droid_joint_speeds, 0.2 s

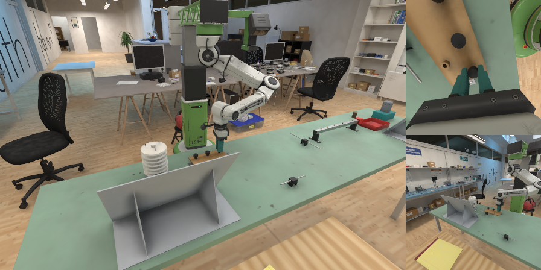R joints -66 67 119 124 -55 -81 -155, 592 -14 35, 0 0 -100, -100 2 0, 23. Torso joints 509. Base. Camera 1511 -353 616, -86 23 -45, 26 97 0

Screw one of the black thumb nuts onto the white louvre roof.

[0.03, 0.09, -0.23, 0.20, -0.19, -0.21, -0.08, 1.00, 0.000, 0.000, 0.000, 0.00]
